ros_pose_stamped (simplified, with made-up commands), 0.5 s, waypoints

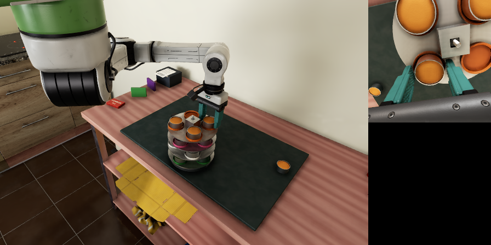R 727 -43 190, 0 0 -100, -4 100 0, 56. Base. Camera 165 -450 684, 58 55 -59, 70 -71 2
pose: {position: {x: 0.7272, y: -0.0430, z: 0.1897}, orientation: {x: -0.018, y: 1.000, z: 0.001, w: 0.001}}
gripper: {position: 0.0564}
base: {forward: 0.0000, left: 0.0000, turn_left: 0.000}

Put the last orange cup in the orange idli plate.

pose: {position: {x: 0.7578, y: -0.0578, z: 0.2184}, orientation: {x: -0.071, y: 0.997, z: 0.000, w: 0.001}}
base: {forward: 0.0001, left: 0.0001, turn_left: 0.000}
